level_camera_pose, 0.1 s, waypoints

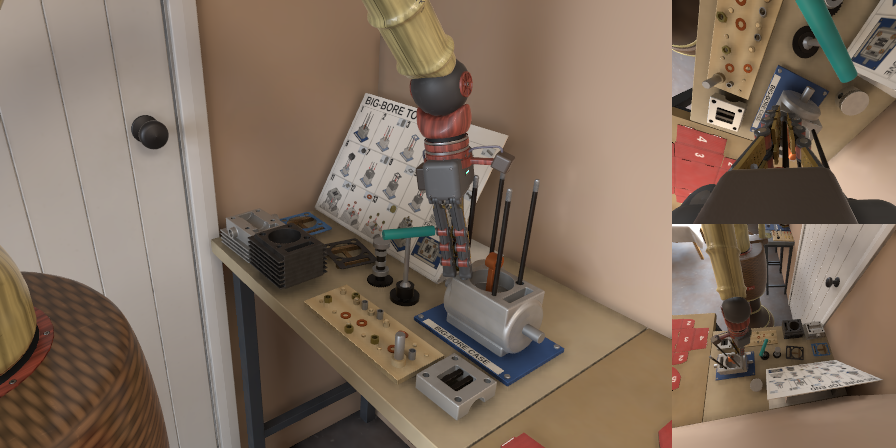R 195 438 759, 17 98 -8, 44 -1 90, 10. Base. Camera 562, 0 44 90, 100 0 0
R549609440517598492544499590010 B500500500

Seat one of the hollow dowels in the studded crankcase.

R548609439517598491545500589015
